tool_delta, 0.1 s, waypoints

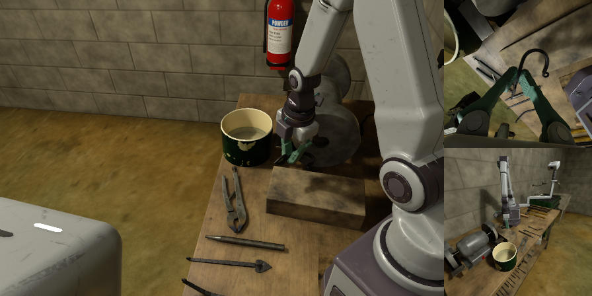R 129 544 554, -3 100 7, 54 7 -84, 5. Camera 698, -4 68 73, 100 6 0

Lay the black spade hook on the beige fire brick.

R531547537500500515495
